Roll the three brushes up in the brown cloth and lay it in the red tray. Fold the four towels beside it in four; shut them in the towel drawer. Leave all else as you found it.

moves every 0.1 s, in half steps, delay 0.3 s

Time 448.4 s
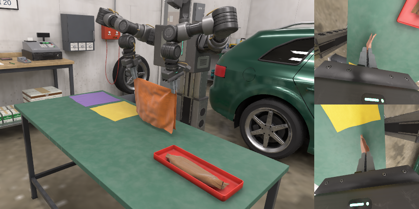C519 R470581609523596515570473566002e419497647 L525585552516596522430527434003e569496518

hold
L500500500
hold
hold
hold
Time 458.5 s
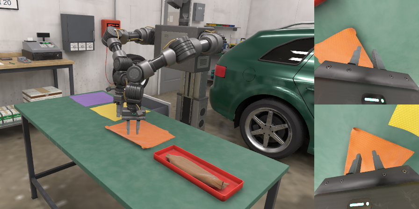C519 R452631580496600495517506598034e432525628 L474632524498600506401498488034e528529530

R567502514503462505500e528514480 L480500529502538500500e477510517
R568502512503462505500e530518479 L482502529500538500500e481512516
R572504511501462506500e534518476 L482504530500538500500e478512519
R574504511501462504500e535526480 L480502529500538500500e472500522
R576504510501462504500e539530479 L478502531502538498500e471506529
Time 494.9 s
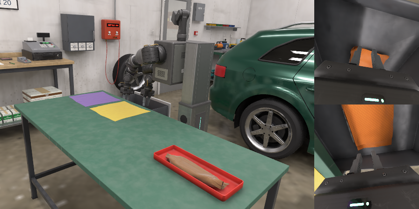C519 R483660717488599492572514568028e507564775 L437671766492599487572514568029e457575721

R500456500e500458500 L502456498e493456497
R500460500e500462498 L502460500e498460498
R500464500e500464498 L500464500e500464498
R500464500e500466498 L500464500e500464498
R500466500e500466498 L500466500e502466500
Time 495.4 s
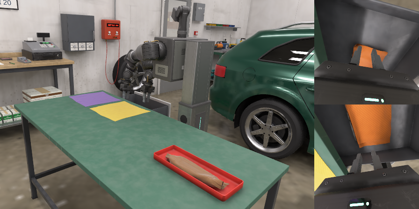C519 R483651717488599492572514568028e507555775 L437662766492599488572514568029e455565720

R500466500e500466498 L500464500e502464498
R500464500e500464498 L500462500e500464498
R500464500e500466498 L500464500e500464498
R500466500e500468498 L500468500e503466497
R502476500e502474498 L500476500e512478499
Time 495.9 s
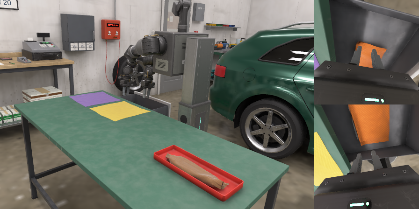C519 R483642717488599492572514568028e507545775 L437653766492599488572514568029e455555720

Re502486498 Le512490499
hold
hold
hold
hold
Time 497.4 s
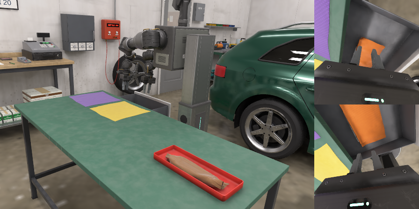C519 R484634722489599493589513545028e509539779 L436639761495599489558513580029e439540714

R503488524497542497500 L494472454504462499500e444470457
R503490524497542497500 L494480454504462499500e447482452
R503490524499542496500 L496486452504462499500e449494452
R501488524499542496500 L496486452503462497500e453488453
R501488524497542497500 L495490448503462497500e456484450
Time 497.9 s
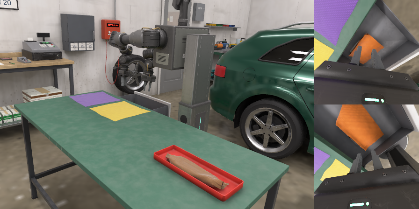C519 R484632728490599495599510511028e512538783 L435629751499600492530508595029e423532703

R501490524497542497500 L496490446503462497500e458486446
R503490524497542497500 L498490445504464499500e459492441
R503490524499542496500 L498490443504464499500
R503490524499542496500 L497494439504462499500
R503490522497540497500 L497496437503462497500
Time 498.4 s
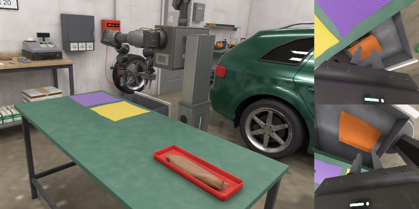C519 R484629734492600496597507475028e515537787 L433626738502600495499505600029e412529690

R501488522497540497500e507472513 L499496437503462497500
R501488524497542497500e504468509 L498496435502464500500
R503488524499542496500e506474511 L499496437502466500500
R503488524497542497500e511486512 L500496443504468499500
R503490522497540497500e513494514 L502498451503472497500
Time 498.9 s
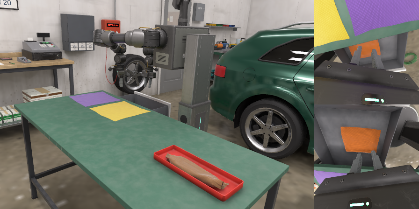C519 R485627739493600497584504446028e517535789 L433625725504600499471502596029e405530677

R502492520497536497500 L501500459502478500500
R501494514500526498500 L500500471500486500500
R502496510500516498500 L501500484500492500500
L500500492
R500498502
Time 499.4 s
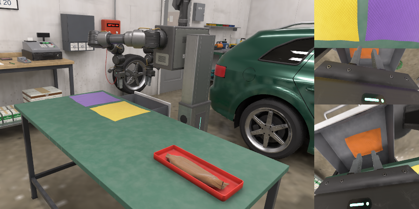C519 R485624744496600497562500421028e520531792 L433624712504600503448499585029e399531663

hold
hold
B500500501
B500500506
B500500513
B500500521
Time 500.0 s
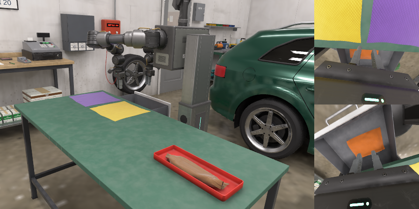C519 R486624746496600497556500417028e520531793 L433624710504600503445499583029e399532661

B500500527
L500500498500498500500 B500500534
R500500498 B500500540
L500500498 B500500547
B500500552
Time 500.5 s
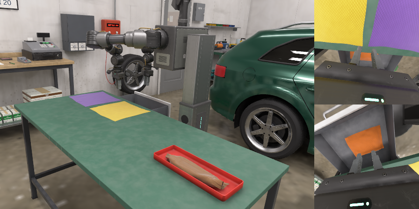C519 R480624741496600497561500421028e510531790 L430624702504600504439500580029e400532649

B500500558
B500500562
B500500566
B500500571
R500500498 L502498498 B500500574
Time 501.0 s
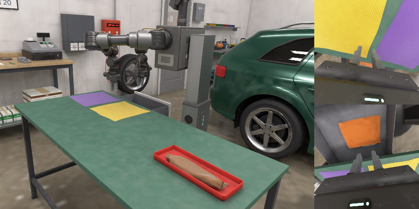C519 R469624729497600496573500432028e492531783 L426624682503600504427500568029e404532627

B500500579
B500500581
B500500584
B500500585
B500500588
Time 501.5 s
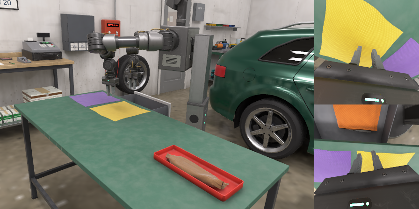C519 R456624705498600496589500454028e464531763 L426624649502600505411500546029e420532590

B500500588
B500500586
B500500586
B500500586
B500500585
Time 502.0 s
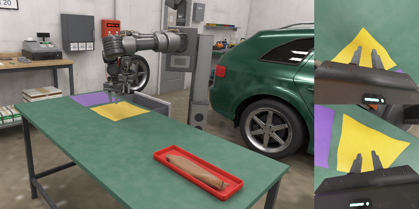C519 R448624674500600495599500484028e438531732 L438624611501600505401500516029e450532553

B500500583
B500500579
B500500575
B500500571
B500500567
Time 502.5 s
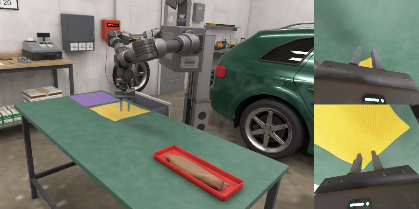C519 R452624639501600495598500518028e422531687 L463624577499600505402500482029e498532525

B500500564
B500500558
L498500500 B500500552
R498500502 B500500547
B500500541
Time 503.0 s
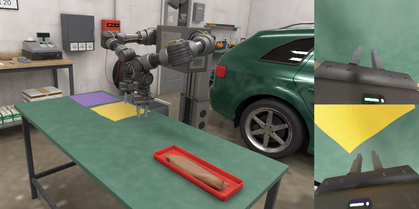C519 R460624618502600496592500540028e420531661 L486624559498600505408500460029e528532517

B500500534
B500500528
L498500502 B500500521
B500500514
R498498502 B500500507
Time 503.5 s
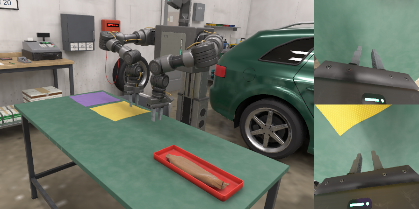C519 R470624603503600496583500555028e424531637 L506624550497600504417500445029e556532516

B499500504
B496500507
B492500513
B488500521
B484500528
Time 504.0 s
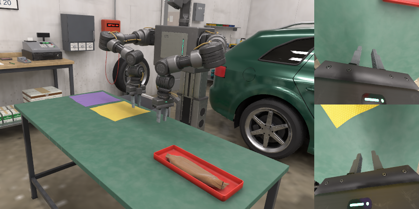C519 R473624600503600496581500558028e424531634 L510624548497600504419500442029e560532516

B479499535
B475499541
R502500502 L502498502 B472499547
L502498502 B469499553
B466498560
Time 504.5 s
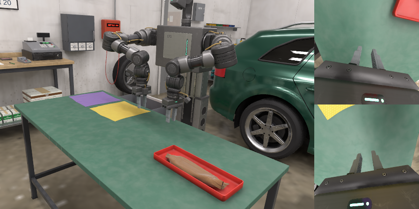C519 R483624599503600497576500565028e432531629 L525624551496600504424500435029e577532523

R502498500 B463498565
B460497568
L502498502 B457497571
B455497575
B453497577
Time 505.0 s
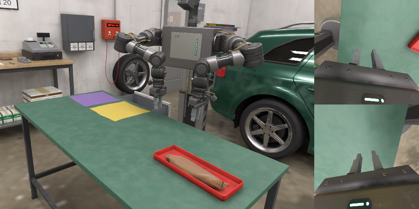C519 R509624600504600497561500579028e453531619 L560624561496600503439500421029e616532544

R500500502 B452496581
B451496584
B450496584
B449496585
B449496587
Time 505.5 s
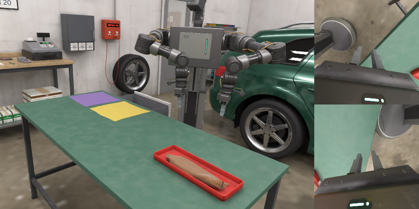C519 R544624611504600499537500593028e485531613 L604624587495600502463500407029e663532587

B449496586
B449496585
L498500500 B450496585
B451496583
B452496580
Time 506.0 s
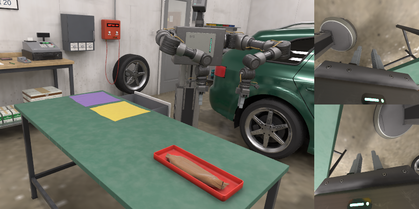C519 R581624636505600500503500600028e528531619 L645624635495600500497500400029e703532661

B454496576
B456496574
B459497568
B462497563
B465497558
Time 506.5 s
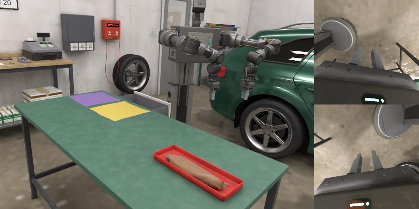C519 R602624664504600501475500597028e553531632 L664624680495600498524500403029e712532715

R497500497 B468497554
L500500498 B471498547
B474498541
L497500497 B478498535
B482498529
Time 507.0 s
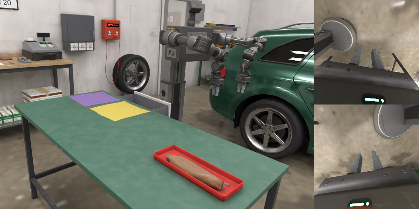C519 R614624695504600502452500588028e577531652 L670624726496600497548499412029e707532775

L499500496 B486499522
B490499516
R499500496 B495499510
B497499505
B491499503
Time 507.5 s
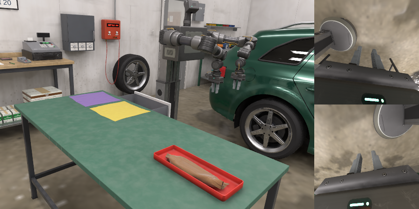C519 R617624709504600503443500582028e583531660 L669624745496600496557499418029e702532794

R500502500 B478499502
L497498505 B464499498
B451499493
B443500492
B437500492
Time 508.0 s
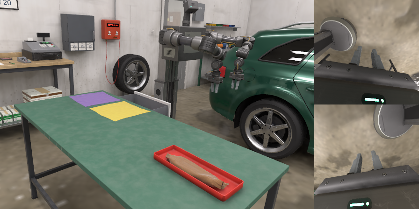C519 R616624713503600504440499580028e582531665 L667625751496600497560500420029e698532803

B437501492
B440501493
B446501494
B454501495
B465501495
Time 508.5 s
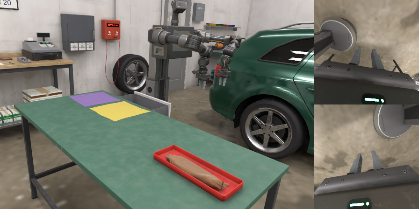C519 R593624735504600503440500580028e561531686 L644624773496600496560499420029e676532823

B480501496
hold
hold
hold
hold
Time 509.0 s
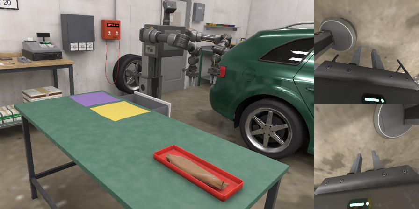C519 R576623750504600502441500581028e544531701 L628623788497600496559499419029e661532836

hold
hold
hold
hold
hold
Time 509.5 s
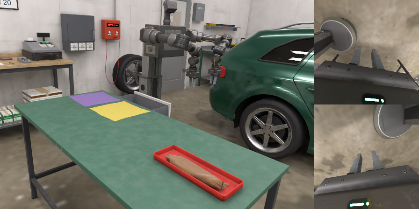C519 R578624749504600503441500581028e544531700 L629624786496600497559500419029e661532836

hold
hold
B502500500
B507500500
B512500500
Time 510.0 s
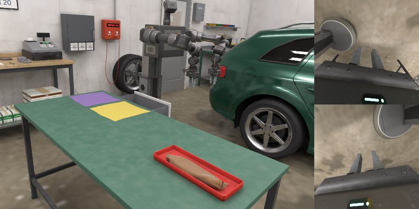C519 R578624749504600503441500581028e545531700 L629624787496600497559500419029e661532837

B510500500
B505500498
B502500493
B502500487
B503500480
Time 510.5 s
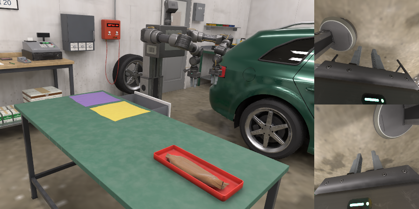C519 R581624746504600503441500581028e547531698 L632624784496600497559500419029e664532834

B505500474
B507500468
L501502496 B508500462
R498500498 B508500456
B509500451
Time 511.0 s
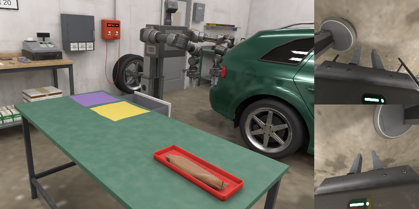C519 R577624742504600503445500584028e542531695 L631624777496600497555499416029e665532825

B510499446
B512499440
R500500498 L500500498 B513499435
B514499432
B514499429
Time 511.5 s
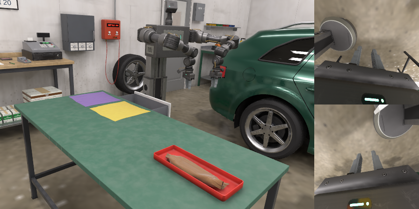C519 R564624727504600502462500592028e518531687 L623624752495600498538499408029e666532788

B514499426
L498498500 B515499421
B516499418
B517499416
B517499415
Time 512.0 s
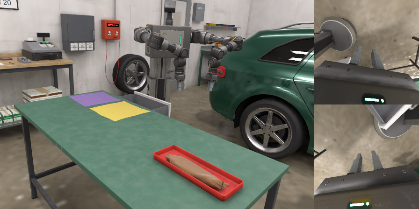C519 R542624712505600501487500599028e486531685 L606624720495600499513500401029e656532743

L498500500 B517498414
B517498412
B517498413
R498500502 B517498414
B517498414
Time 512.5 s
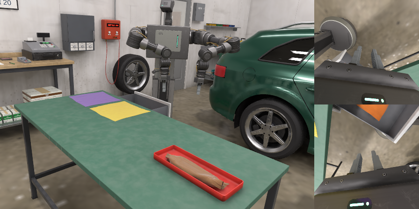C519 R515624701505600500515500599028e457531691 L578624691495600501485500401029e636532704

B516498415
B516498416
B516498418
B516498421
B515498424
